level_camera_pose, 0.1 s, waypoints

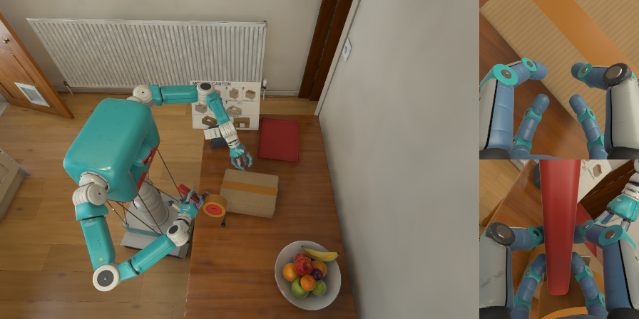R -196 1157 572, 19 26 95, 98 -13 -16, 27, tips 0 -21 120, 20 0 121, 0 19 121, -23 0 121. L 38 1191 758, 39 81 -43, -19 -39 -90, 36, tips 0 25 123, 25 0 123, 0 -24 123, -25 0 123. Base. Camera 2129, 1 83 56, 100 -1 0
R451789393519526595598487484027t500500500i500500500m500500500r500500500 L509798440539581457481461410036t500500500i500500500m500500500r500500500 B500500500

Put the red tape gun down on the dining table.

R454793391519534592597478488012t500525484i465500473m500465471r538500471 L510797441541580456482460410037m500499500 B499500500
